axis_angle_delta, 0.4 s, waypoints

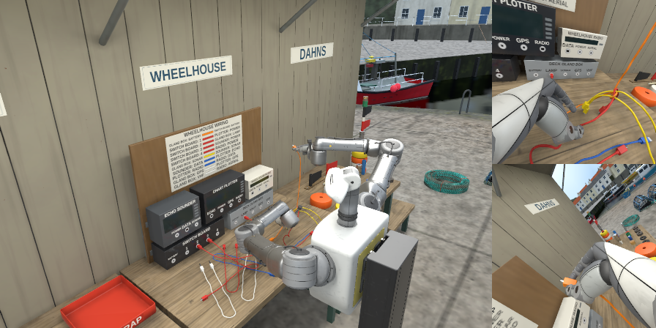R 628 -557 500, 98 0 -21, 0 -100 0, 3, tips 16 36 134, 18 62 135, 7 49 67, -11 47 60. L 551 -395 119, -3 -68 -73, -100 4 0, 18, tips 15 -27 134, 16 -76 136, 7 -47 80, -11 -43 71. Base. Camera -373 992 1168, 62 -69 -38, -75 -66 -3

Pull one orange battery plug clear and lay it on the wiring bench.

right position: 0.0 0.0 0.0; gripper: 0.0; thumb: 0.1 1.8 -0.6; index: 0.2 -1.6 -0.7; middle: 0.0 0.0 -0.1; ring: 0.0 0.1 -0.1
left position: -0.2 -1.9 -1.7; rotation: 0.43 -0.75 -0.51 0.1; gripper: 1.8; thumb: 0.0 0.0 0.0; index: 0.0 0.0 0.0; middle: 0.0 0.0 0.0; ring: 0.0 0.0 0.0
base: 0.0 0.0 0.0
